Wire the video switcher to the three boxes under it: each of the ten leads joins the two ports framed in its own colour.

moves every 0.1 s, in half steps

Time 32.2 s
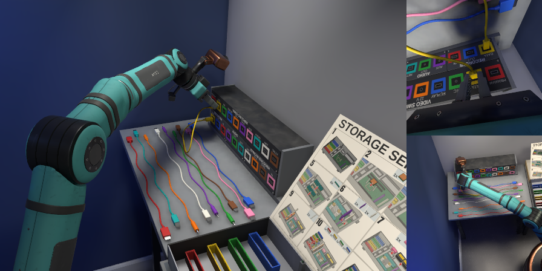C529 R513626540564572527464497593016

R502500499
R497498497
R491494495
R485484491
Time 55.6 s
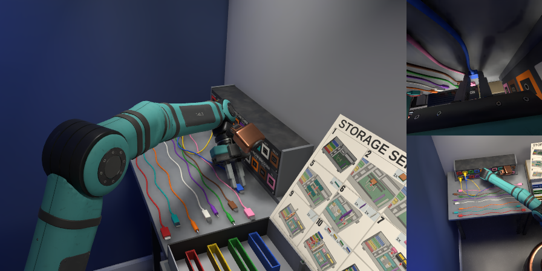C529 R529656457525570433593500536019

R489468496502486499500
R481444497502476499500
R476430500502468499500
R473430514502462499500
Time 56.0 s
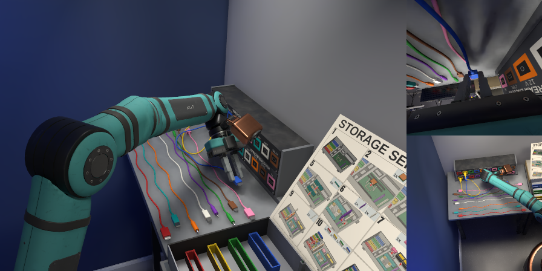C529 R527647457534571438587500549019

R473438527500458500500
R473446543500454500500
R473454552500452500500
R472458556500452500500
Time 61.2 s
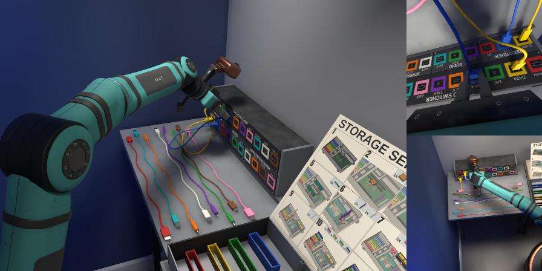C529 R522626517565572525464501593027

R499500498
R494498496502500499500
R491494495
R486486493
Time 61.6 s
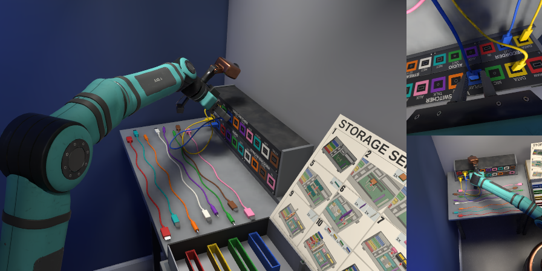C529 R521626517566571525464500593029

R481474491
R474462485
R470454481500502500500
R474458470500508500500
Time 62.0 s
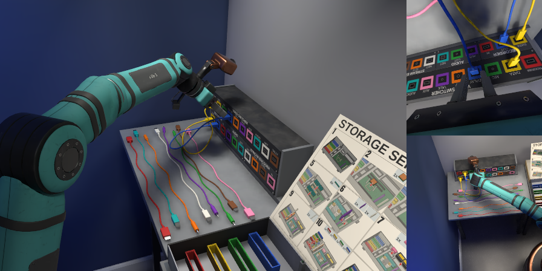C529 R518621515566571525464500593029

R482470460500516500500
R495484445500524500500
R507496431500532500500
R514504419500540500500
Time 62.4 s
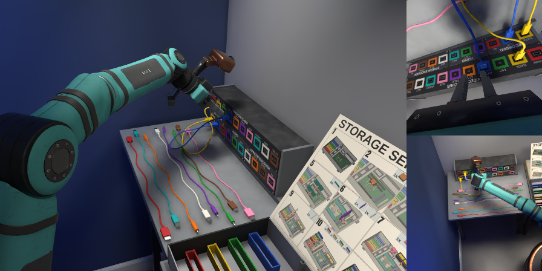C529 R516618507568571517476500597029

R517512411500546500500
R520514408500548500500
R521514405500548500500
R521516405497548499500
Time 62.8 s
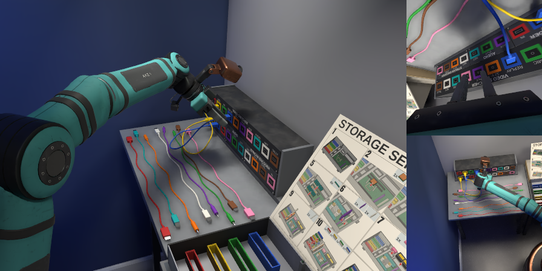C529 R520620492570571499503499600029

R522516407497550499500
R522516407498550501500
R521516405498550501500
R521516405498548501500
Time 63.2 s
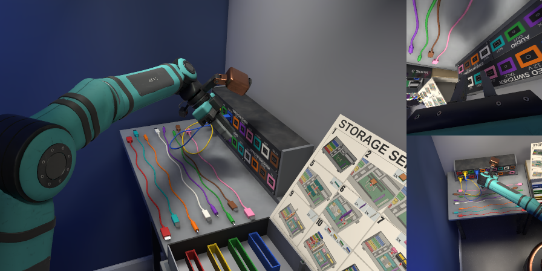C529 R523624476567571478531500595029

R521516405500548500500
R522516407500550500500
R519516406498550501500
R519516406498550501500
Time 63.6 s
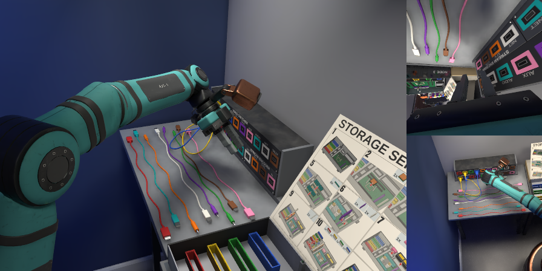C529 R527627460558571460557499582029

R519516406498548501500
R520518408498548501500
R518522409498548501500
R518532413500548500500
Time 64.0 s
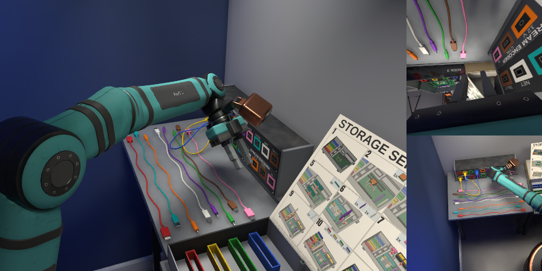C529 R531630445544571445578500563029

R516544418500548500500
R514558433497542499500
R510574449498536501500
R505574467498526501500
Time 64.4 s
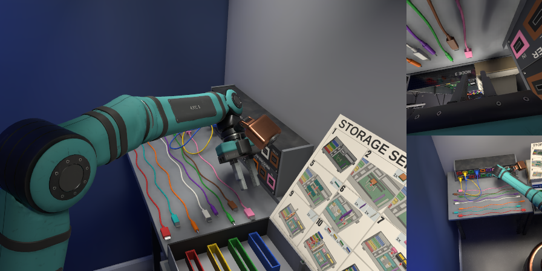C529 R534640433529571436591500541029

R501564478500520500500
R499540487
R499518492500506500500
R498504496
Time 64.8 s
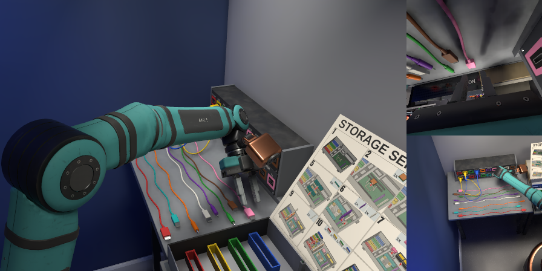C529 R534649430523571433595500533029

hold
hold
R497508499
R497518499499498498500
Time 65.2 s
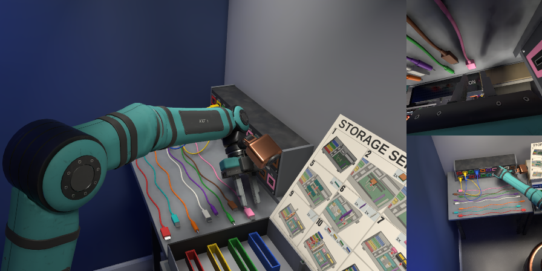C529 R534650430523571433595500532029

R497528499
R496530500
R497528499
R497522499
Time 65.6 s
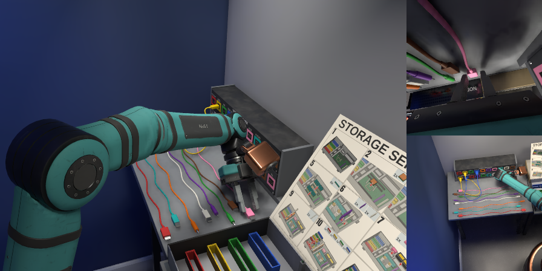C529 R534655430524570433594500533029

R497512499
hold
hold
R497500499500500500472
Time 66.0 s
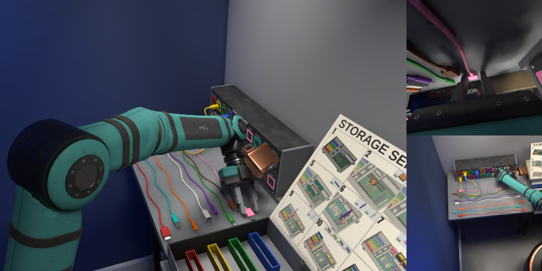C529 R534656430524570433594500533027

hold
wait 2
R499490498502496499500
R499472498502488499500
R499452498502478499500
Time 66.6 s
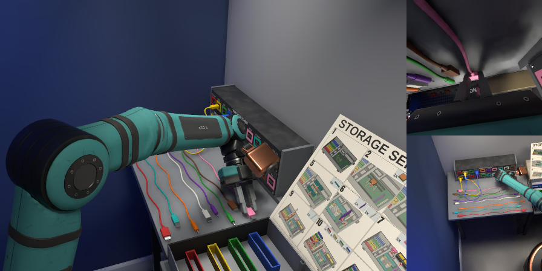C529 R534655430525570434594500535019

R498436501500470500500
R498436505500462500500
R497446508500456500500
R496460511502454499500
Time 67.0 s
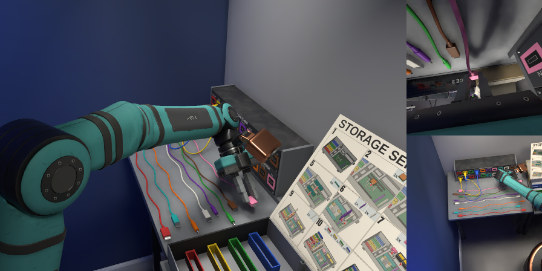C529 R534645431538571440584500554019

R496472511502452499500
R495478513502452499500
R496482515500452500500
R494484516500452500500
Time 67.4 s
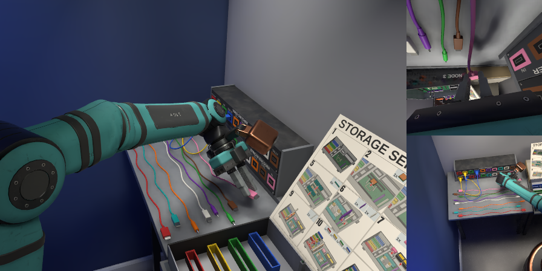C529 R534642433553571453566500575019

R496488515502452499500
R495490513502450499500
R495490513502450499500
R494490516502452499500
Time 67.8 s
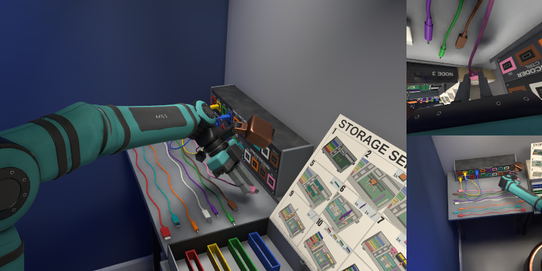C529 R533640436564571471541500591019

R494492516502452499500
R494492516502452499500
R494494516500452500500
R497494517500452500500
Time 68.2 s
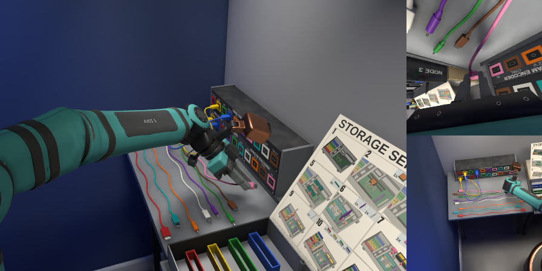C529 R533639439570571490514500599019

R497496517500452500500
R498496516502452499500
R499498518502450499500
R504504520502452499500
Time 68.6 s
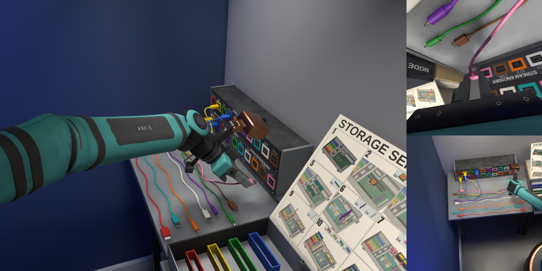C529 R533639442570571510485500599019

R511510519502456499500
R522520521503468501500
R541530523501480502500
R552530523500492500500
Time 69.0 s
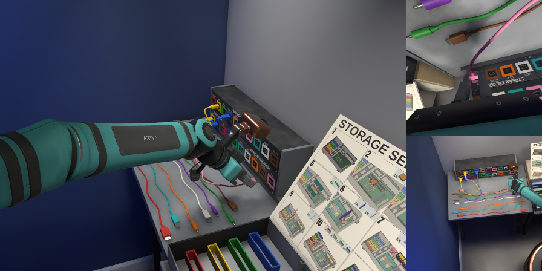C529 R536642446566571525465500594019

R551520521
R536506512
R519498504
hold
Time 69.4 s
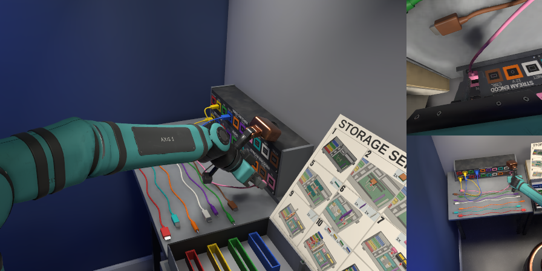C529 R544645449566571526464500593019

R500496500
hold
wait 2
R503496501
R507496501
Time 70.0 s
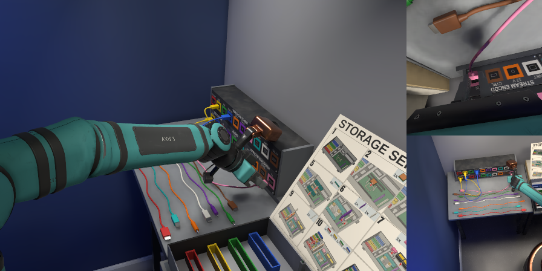C529 R544645449566571526464500593019

R511498504
R511498504
R510498502
R510498502
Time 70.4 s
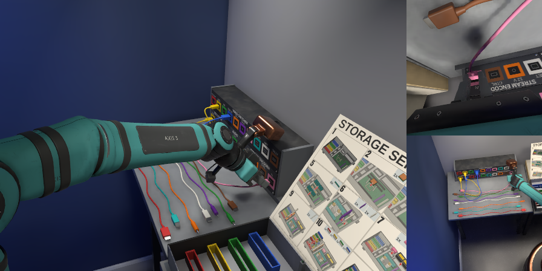C529 R546645449566571525464500593019

R513498505
R513498505
R517500508502498499500
R518500507
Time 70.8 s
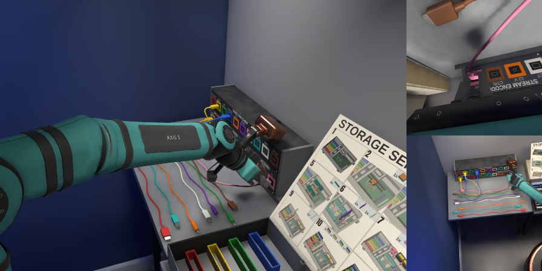C529 R547645450565572525464500593019

R521500508
R524500509
R522500510
R500498500502500499500
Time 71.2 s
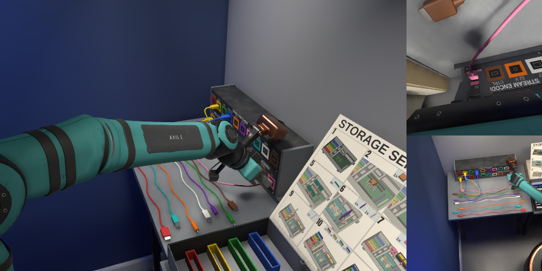C529 R548645450565572525464500593019

hold
hold
hold
hold
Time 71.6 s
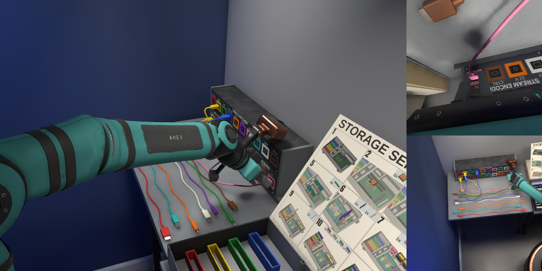C529 R548645450565572525464500593019

hold
R500500500501498497510
R498500501
R495500498
R491494495
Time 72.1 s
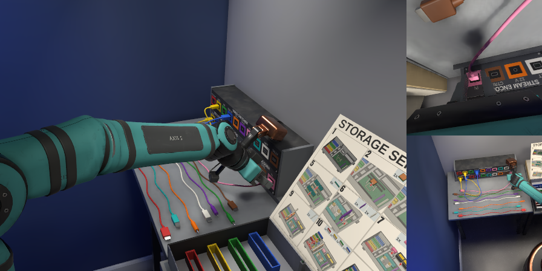C529 R548646450565571526463500593029

R489482494
R487468495
R483444492
R478424490
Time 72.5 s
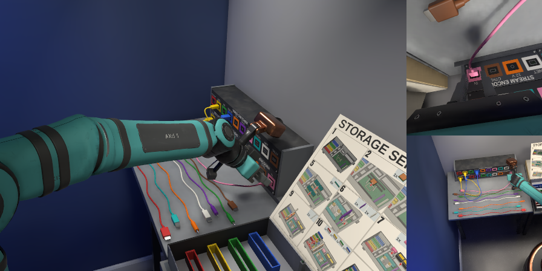C529 R546641450566571526463500593029

R472406491
R467398495500498500500
R462406508500494500500
R458424528500486500500
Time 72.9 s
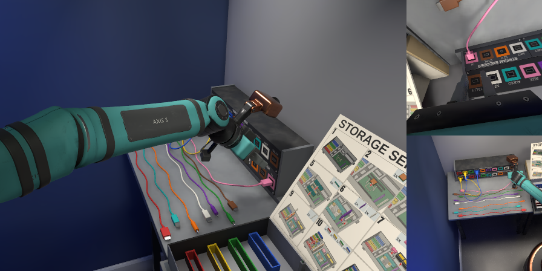C529 R541626449565571527462500593029

R452450554500478500500
R445470577500468500500
R438484598502462499500
R434490606502456499500
